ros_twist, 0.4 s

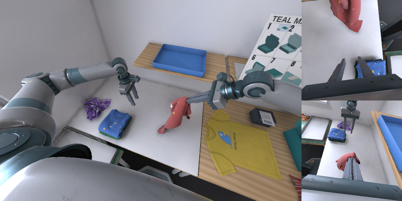R 519 -59 1146, 16 63 -76, 98 -15 8, 4. L 523 265 1011, 0 -20 -98, -100 -3 1, 50. Base. Head 18 52. Camera 127 24 1593, 58 19 -79, 31 -95 0

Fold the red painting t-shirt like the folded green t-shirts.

right_twist: {linear: {x: -0.059, y: 0.046, z: 0.145}, angular: {x: 0.11, y: -0.08, z: 0.14}}
right_gripper: {position: 0.001}
left_twist: {linear: {x: 0.000, y: 0.000, z: 0.000}, angular: {x: 0.00, y: 0.00, z: 0.00}}
left_gripper: {position: 0.050}
cmd_vel: {linear: {x: 0.000, y: 0.000}, angular: {z: 0.000}}
head: {pan: 0.00, tilt: 0.00}
